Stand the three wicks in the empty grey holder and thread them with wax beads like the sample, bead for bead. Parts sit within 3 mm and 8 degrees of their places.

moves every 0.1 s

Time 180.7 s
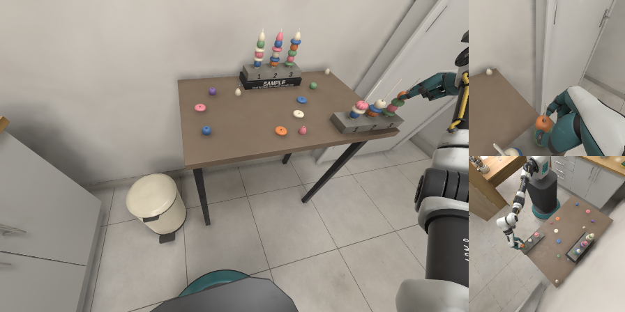C552 R648571377466586539575500566014t516528624i515568625m507545562r489543556l478542551e604565281 E486537

hold
hold
hold
Rt500510498i501489498
hold
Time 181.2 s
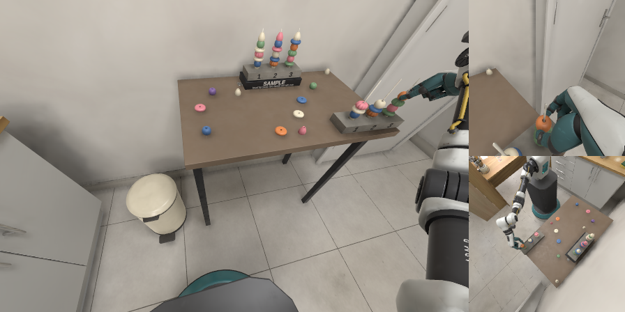C552 R648571376466586539575500566014t516527624i515568625m507545562r489543556l478542551e604566281 E486537

R499498498
hold
hold
R499497498t501509498i502492498
Rt500499501i501504501m500499502r500500501
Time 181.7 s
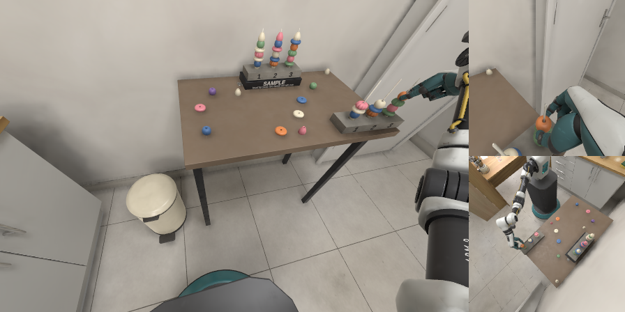C552 R649571377466586539575500566014t515527624i515568626m507545562r489543556l478542551e604565281 E486537

R499498498t500486502i500519502m500499505r501498502l500499501
Rt499471501i499533499m500501507r501498506l501498503
Rt500467499i500529498m499501507r500499506l501499505
Rt500476497i500518497m499500506r500499504l501499505
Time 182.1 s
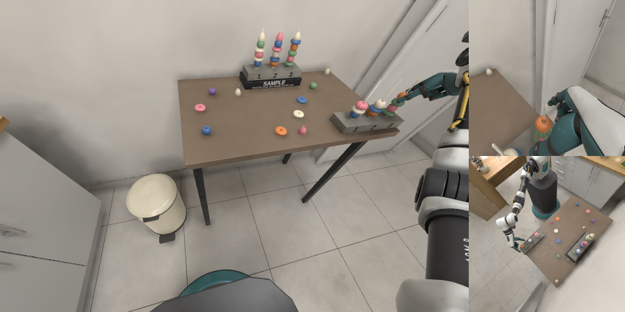C552 R649571377466586539575500566061t515497626i515600625m506545570r490541561l478541555e604565281 E486537

Rt501486497i501508498m500499504r500500502l500499503
Rm500499503r500500502l500500502
Rt500497499r500500502l500500502
Rr500500502
R499492498t499512501i499489501r500499503l501499502
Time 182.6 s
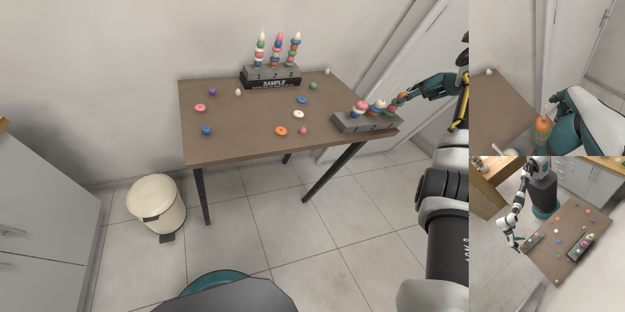C552 R649571377466586539575500566071t515488623i516605624m506544574r490541564l478540558e604565281 E486537

R498482497t500516500
R496470496t500515498i500487500
R492462494t500511492i500488490
R486459494t501512484i501487484
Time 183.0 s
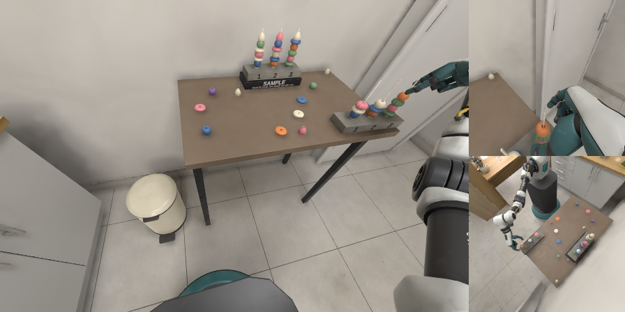C552 R648561376466586539575500566044t515506621i515588623m506544574r490540566l479539559e602561285 E486537

R479462494t501510491i500492493r500500499
R469468498t499505498i500496499m500500498r500501498l500500499
R460476502499500499500t499501496i500498495m500499500r500501500l500500501
R452484506t499500497i500498497r499500500l499500500
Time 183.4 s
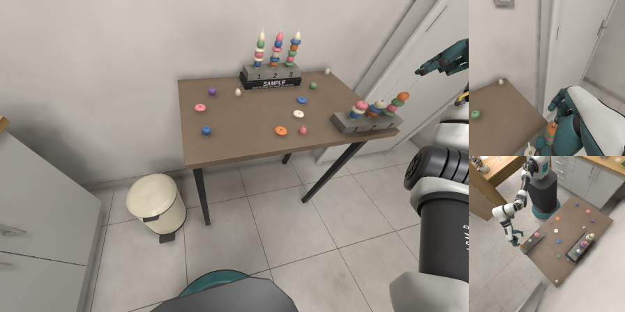C552 R637549376467586539575500566030t515516612i515578614m506544573r490541565l479539559e598559289 E486537

R447492510498500499500t500500495i500500495m500500501r500500501l500500501
R445500512t500499500i500501500
R443504513498500499500t500503499i500497498m500500498r500500498l501500498
R445510512t500501499i500500499m501500500r500499500l501500500
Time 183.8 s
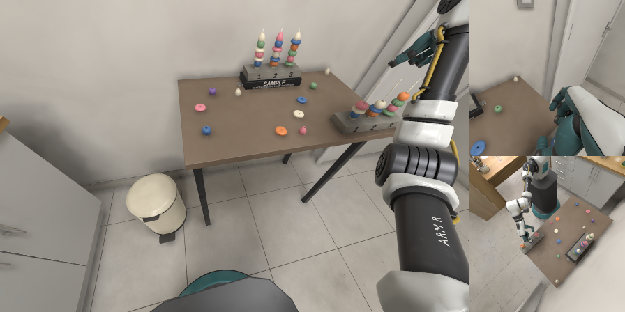C552 R616549381468587537575500566030t515516609i516578610m506544574r490540566l479539559e588565295 E486537

R446514510499500499500t500503498i500498499m500500499r500500499l500500499
R448521507499500499500t501505498i501496499m500500497r500500497l500500498
R450526504t500498500i500501499m500500501r500500501l500500501
R454532500t500497500m500500502
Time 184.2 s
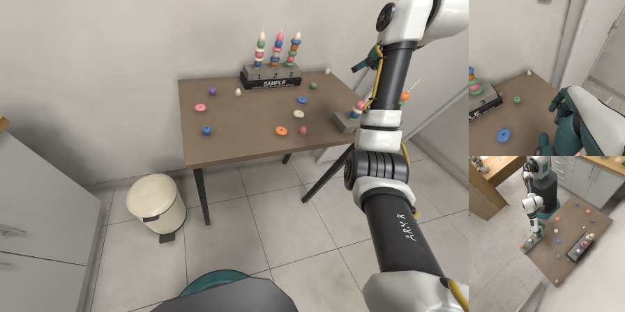C552 R596557384470588536576500565024t516520607i516575608m506543572r490540564l479539558e578575298 E486537

R459537496499500500500r500500502l500500502
R463542491
R468544488
R472543485500500500500
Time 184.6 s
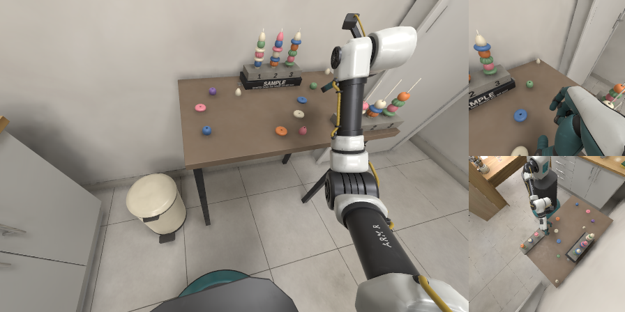C552 R581573382470589535576500565030t516516607i516578608m506543574r490540566l479539560e573590293 E486537

R477539485
R481533487
R486524490500500501500
R491514493
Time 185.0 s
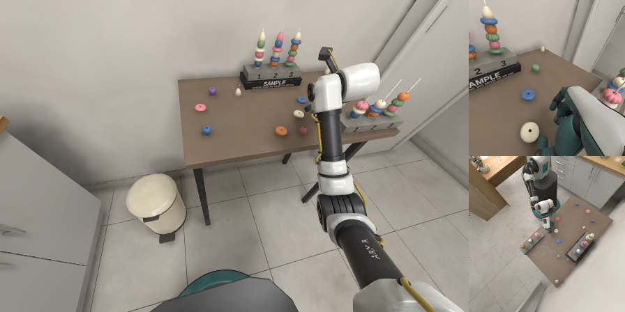C552 R573587377470588536576500565030t516516607i516578608m506543574r490540566l478539560e571601286 E486537

R495507496
hold
hold
R499498499
hold
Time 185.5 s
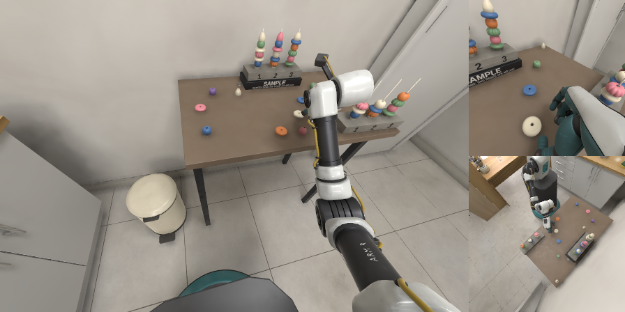C552 R572590377469588535576501565030t516516607i516578608m506543574r490540566l478539560e571603284 E486537

hold
hold
hold
R500498499
hold
R500498500
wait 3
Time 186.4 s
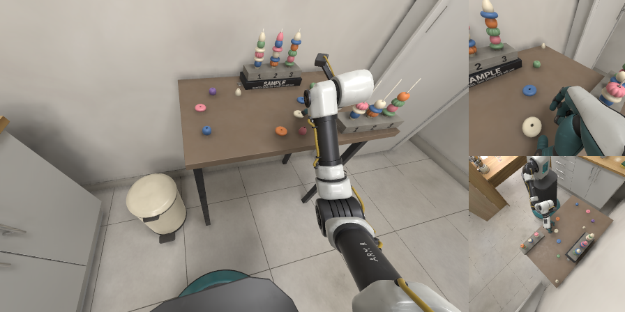C552 R572590377469588535576501565030t516516607i516578608m506543574r490540566l478539560e571603284 E486537

R495505504
R491512509
R488518511
R489519511
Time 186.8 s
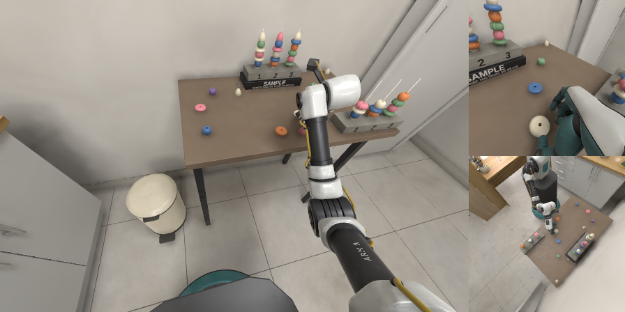C552 R569595381469588535576501565030t516516607i516578608m506543574r490540566l478539560e566604285 E486537

R493518507
R496515504
R498508501
R498503500
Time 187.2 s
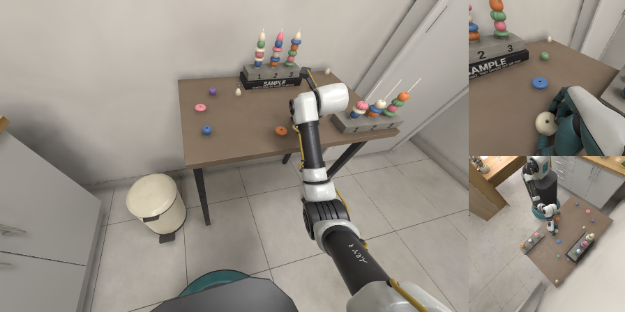C552 R568601383469588535576501565030t516516607i516578608m506543574r490540566l478539560e564606284 E486537

hold
hold
hold
Rt501504500i501496500
hold
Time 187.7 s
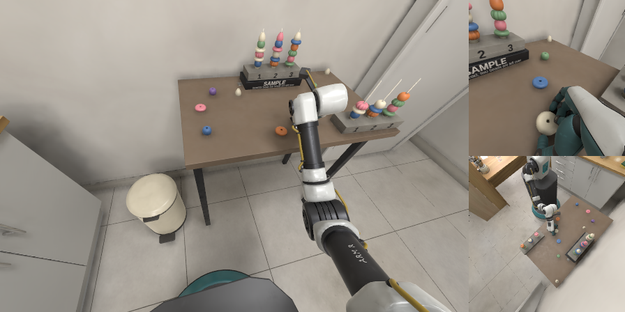C552 R568601383469588535576501565027t516518607i516576608m506543574r490540566l478539560e563607284 E486537

Rt501504500i501495500
Rt500504500i500495500
Ri500495500
Rt500499499i500499499
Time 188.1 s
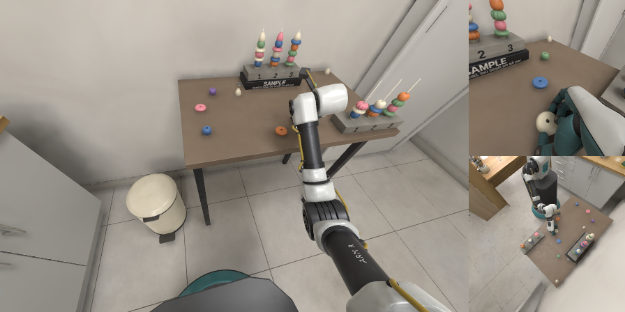C552 R568601383469588535576501565022t516521607i517572608m506543574r490540566l478539560e563607284 E486537

Rt500500499i500498499m500500499l500500499
Rt500504498i501496498m500500497r500500497l501500497
R500497499t501506499i501494498
R503489496m500500497r500500497l501501497
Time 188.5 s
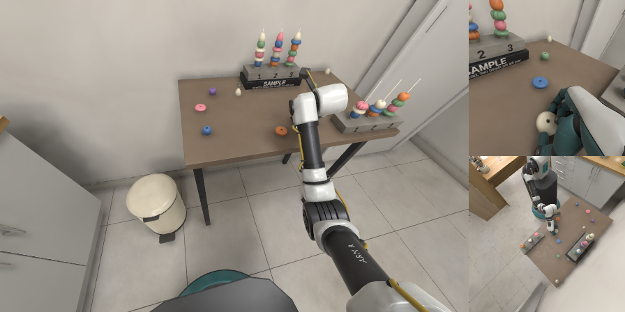C552 R568601383469588535576501565021t517521606i517571607m506544572r490540563l479539557e563607284 E486537

R508480493501501500500t501506499i501493499m500500497r500500497l501500497
R515469489t500507498m500500497r500500497l500500498
R522463484501501500500m500500497r500500497l500500498
R526458481501501500500i501493498m500500497r500500497l500500498
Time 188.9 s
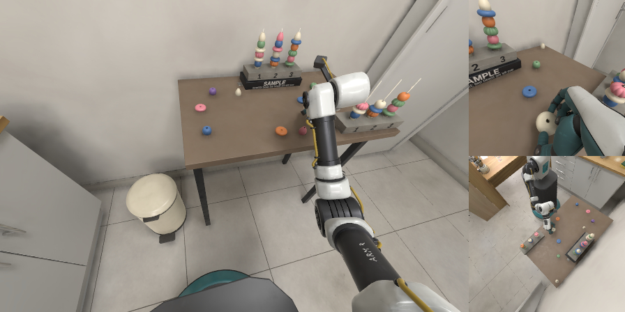C552 R575590378470588537577500564021t517521607i517571608m506544568r490540560l479539554e570603284 E486537

R528457479
R527455480500501500500i501493497m500500497r500501498l500501498
R527454480500501500500
R526453481500501501500
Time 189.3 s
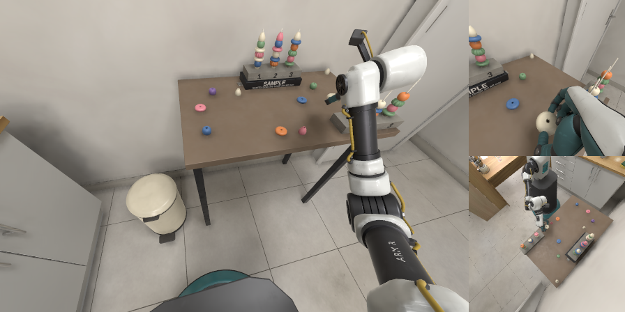C552 R585573371470588538578500562021t517521607i517571608m506544565r490541558l479540552e586593284 E486537

R527454481500501501500m500501498r499501499l500501499
R529455483500501500500
R531458485
R533465489500501500500r500501499l500501499
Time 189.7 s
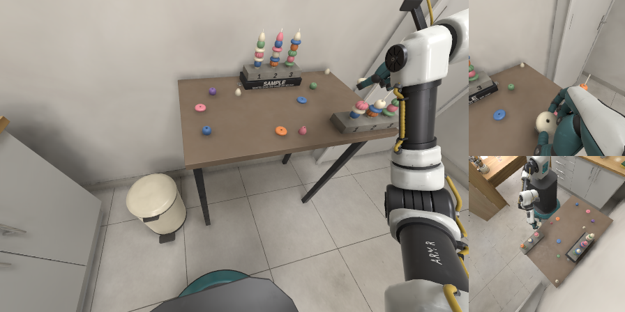C552 R596558365470588538579500562021t517521607i517571608m506545563r490541557l478541551e598580281 E486537

R534474493500502500500
R536485498
R535494501500502499500
R529500502
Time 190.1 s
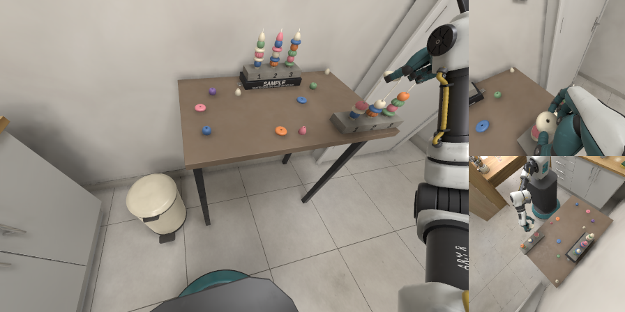C552 R610552364471588538580500560021t517521607i517571608m506545563r490542556l478542551e606571277 E486537

R520503502500501499500
R511502501
R504500500
hold
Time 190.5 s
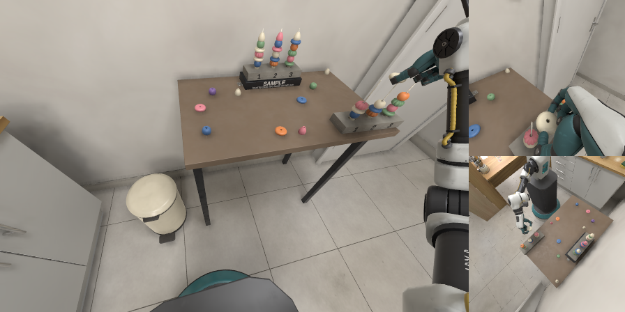C552 R616553365472588538580500559021t517521607i517571608m506545563r490542556l478542551e608570275 E486537

hold
R495499504
R490499510
R487501514
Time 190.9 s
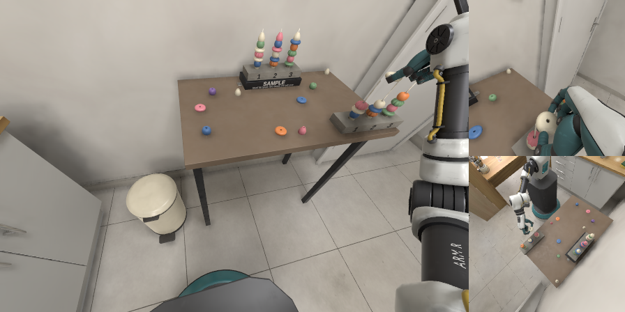C552 R614553368472588538581500559021t517521607i517571608m506545563r490542556l478542551e604572279 E486537

R488502512
R492505507
R496507502
R499508499
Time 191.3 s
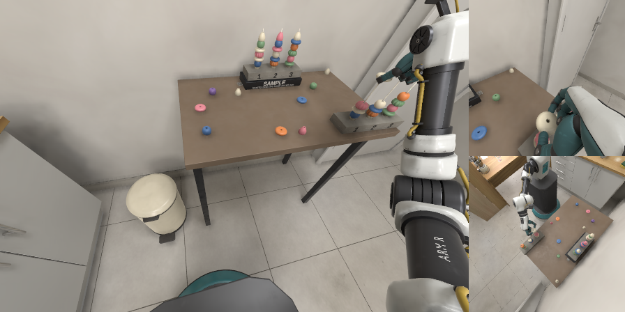C552 R611556371472588538581500559021t517521607i517571608m506545563r490542556l478542551e599575283 E486537

R499510499
R499515499
R499522499
R500529498
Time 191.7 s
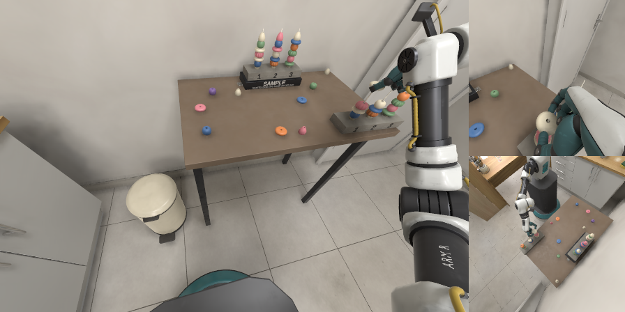C552 R611564371472588538581500559021t517521607i517571608m506545563r490542556l478542551e603577278 E486537

R500532498
R499528498
R499519499
R499510499
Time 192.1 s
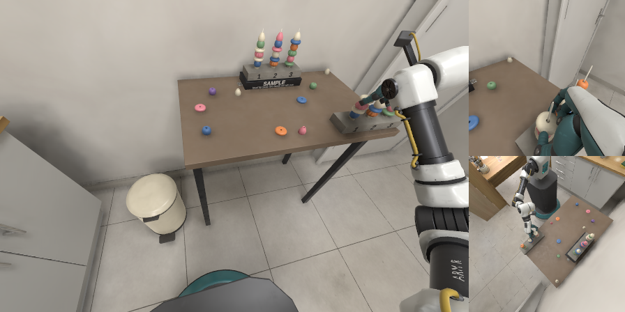C552 R611575371472588538581500559021t517521607i517571608m506545563r490542556l478542551e608578270 E486537

R499504499
hold
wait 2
Rt500503499i501496499
Rt499500500i500499500
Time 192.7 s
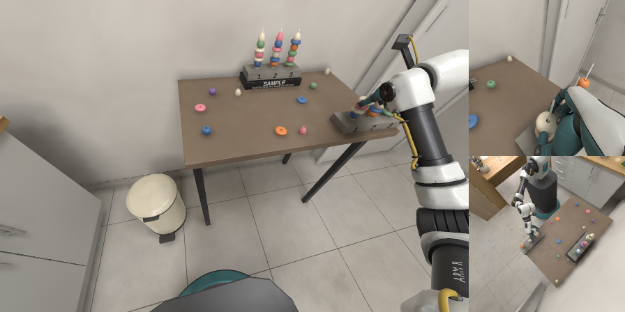C552 R611576371472588538581500559021t517521607i517571608m506545563r490542556l478542551e609578269 E486537

Rt500498500i500502500
Rt499496500i499504500
Rt498493501i499507499m500499503r500499502l500499501
Rt499495500m500500506r500497503l501497503
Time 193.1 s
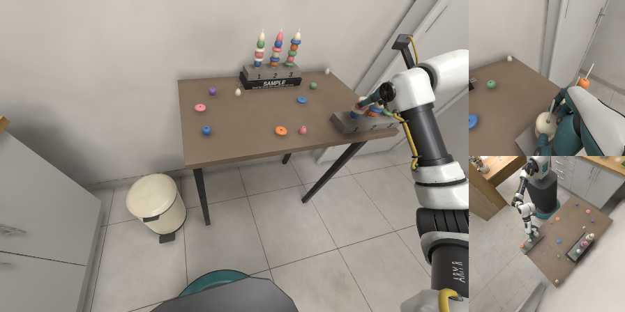C552 R611576371472588538581500559027t516517607i516575608m506544563r490542556l478542551e609578269 E486537

Rt500498500m500500506r500499506l500498504
Ri500501500m500500506l501499506
R499492498m500499505r500500503l501500505
R499483498m500499504r500500502
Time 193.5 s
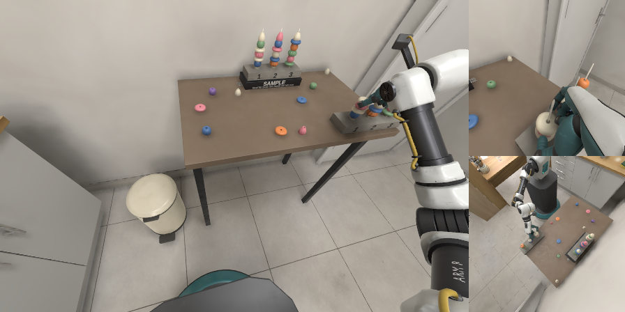C552 R611575371472588538581500559031t516515607i516579607m506544571r490540562l479540557e609578269 E486537

R498474498500499500500m500500503r500500502l500500502
R497468497500497500500r500500502
R494465497500496500500r500500502
R491465496500494500500r500500502
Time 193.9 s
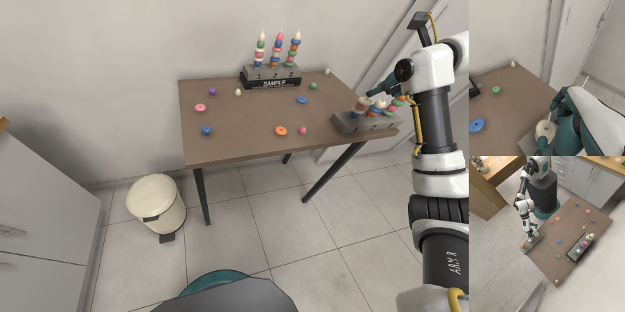C552 R610564370471588537579500562031t516515607i516579607m506544574r490540565l478540559e605576275 E486537

R485467497501492501500
R479471498501490501500
R470479501500489500500l500499501
R461488504500488500500
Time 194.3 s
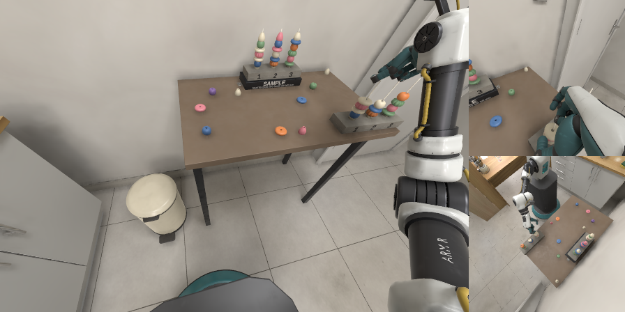C552 R602554370466588534570500571031t516515607i516579607m506544574r490540566l478539559e599574284 E486537

R453499506500487500500
R448507508500486499500
R444513509500485499500
R443516510500485499500
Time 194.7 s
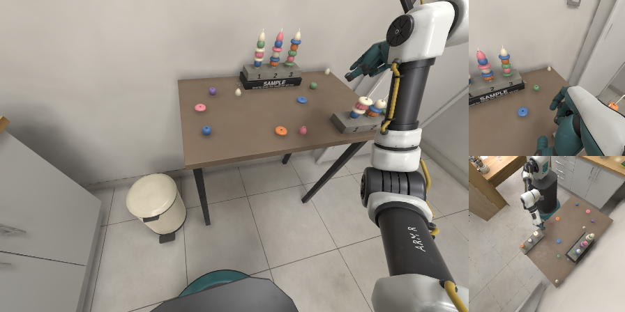C552 R583556373461588527556500583031t516515607i516579607m506544574r490540566l478539560e586579292 E486537

R444518509499486500500
R445518509499486500500
R445518509500486499500
R445518509500486499500
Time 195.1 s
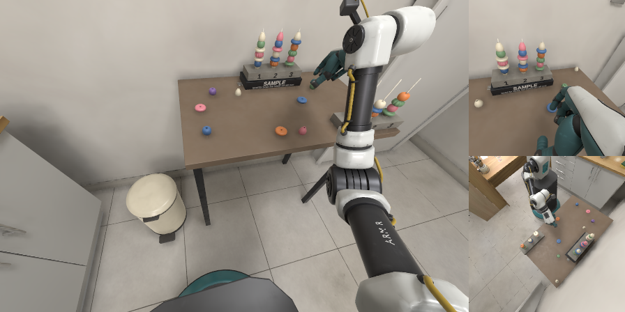C552 R561564377457588518539500592031t516515607i516579607m506544574r490540566l478539560e571585297 E486537

R444518509500486500500
R445517509500485500500
R444516508500485500500
R444515508500485500500
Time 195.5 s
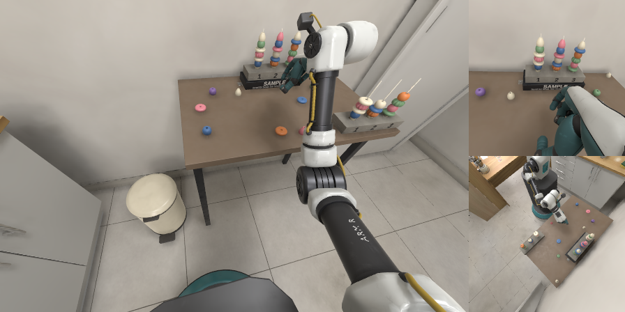C552 R539571381455589508519500598031t516515607i516579607m506544574r490540566l478539560e554589299 E486537

R444515507501485500500
R443515507501484501500
R443516506500485501500
R443516506500485500500
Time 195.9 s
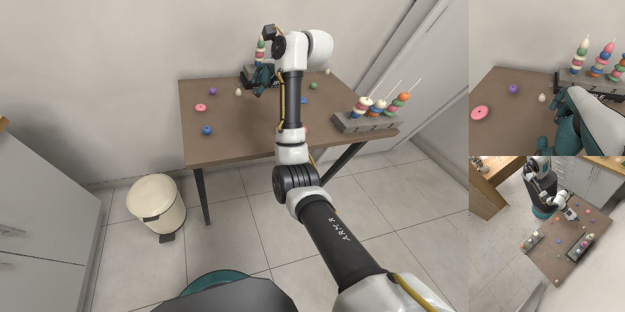C552 R517578384453588499498500600031t516515607i516579607m506544574r490540566l478539560e540589300 E486537

R443516505500485500500
R443515504501485500500
R445515503500486501500
R449514502500487500500
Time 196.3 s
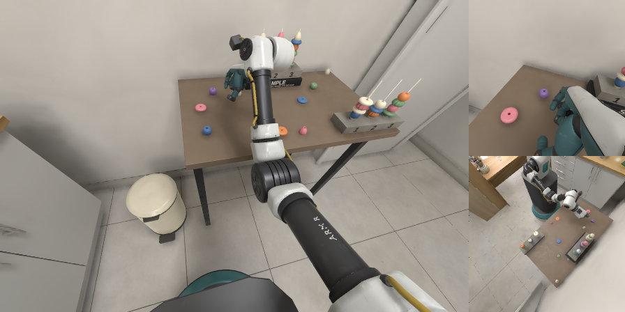C552 R495585386454588489478500598031t516515607i516579607m506544574r490540566l478539560e527585300 E486537

R458511501500489500500
R468508500501492500500
R480505500501496501500
R488502499501498500500
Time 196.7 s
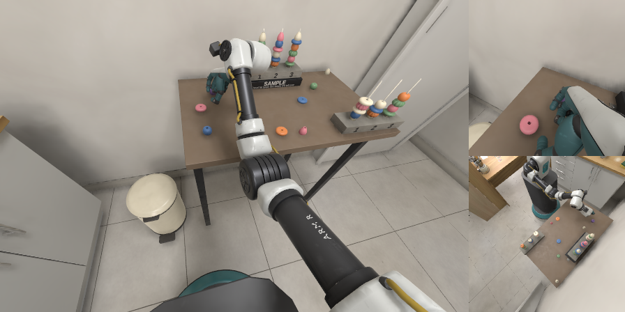C552 R482589387456588484466500594031t516515607i516579607m506544574r490540566l478539560e520582300 E486537

R495500499500499500500
hold
hold
hold
hold
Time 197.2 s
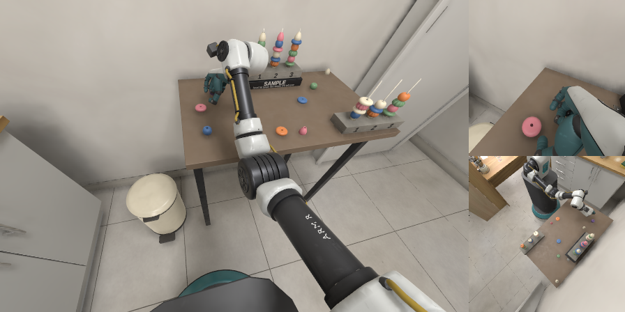C552 R481590387456588483466500594031t516515607i516579607m506544574r490540566l478539560e520581300 E486537

R493505496
R486512494
R482518493
R485519494
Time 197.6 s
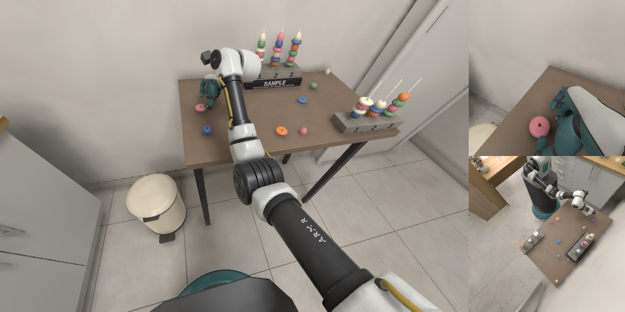C552 R476595386456588483466501594031t516515607i516579607m506544574r490540566l478539560e517584298 E486537

R490518495
R493514496
R497508497
R499503498
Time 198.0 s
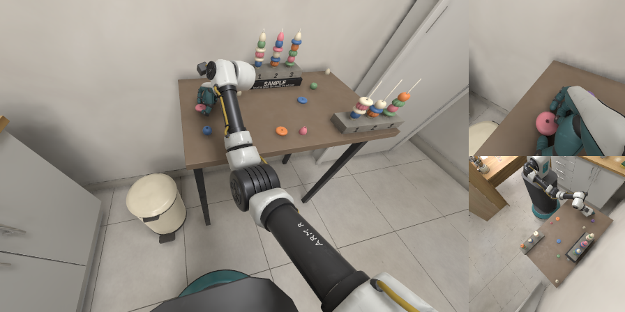C552 R474601385456588483466501594031t516515607i516579607m506544574r490540566l478539560e516587296 E486537

hold
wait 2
Rt501505499i501495500
hold
Ri500495500
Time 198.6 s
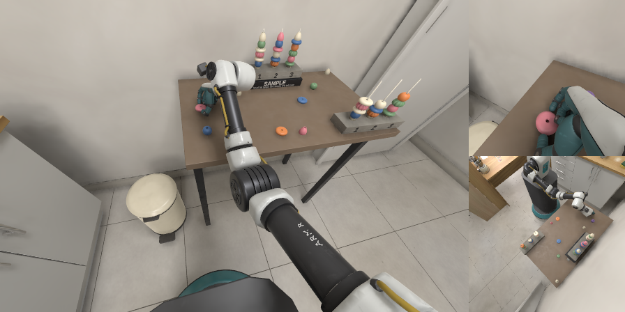C552 R474601385456588483466500594026t516519607i517575607m506544574r490540566l478539560e516587296 E486537

Rt500504500i500495500
Rt500503500i500495500
Ri500495500
Rt500499500i500499500
Rt500502499i501497499m500500498r500500498l501501498
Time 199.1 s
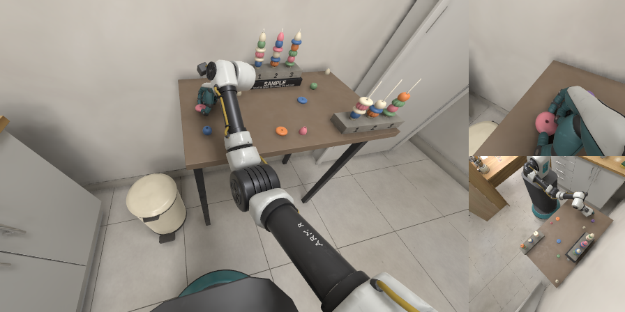C552 R474601385456588483466500594022t517520607i517571608m506544574r490540566l478539560e516587296 E486537

Rt500505498i501495497m500500497r500500497
Ri501495498m500500497l501501497
R503496499501501500500t500507498i501493498m500500497r500500497l501500497
R510491499501502500500t500505499i501494499m500500497r500500497
R522485500500505500500t500503499i500496499m500500497r500500497l500500498
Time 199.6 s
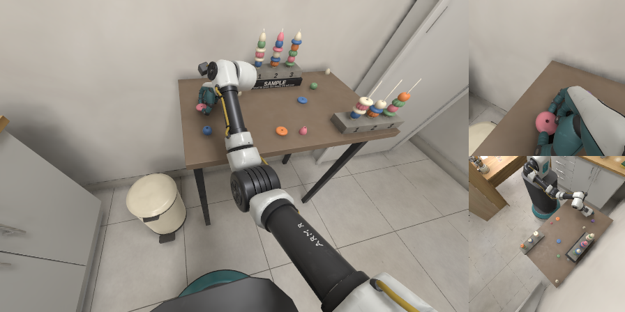C552 R476600385456588485467500594021t517521607i517571608m506544570r490540562l479539556e516588296 E486537

R535482500500508500500m500500497r500501497l500500498
R546482500500510500500m500500497r500501498l500501498
R553482499500511500500
R557480499500512500500
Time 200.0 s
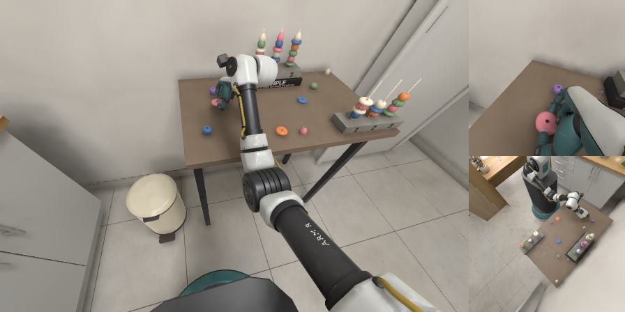C552 R492594385454588490479500598021t517521607i517571608m506544566r490541559l479540554e525591296 E486537

R558479499500513500500
R556478498500512500500
R556478498500512500500
R555477497500513499500
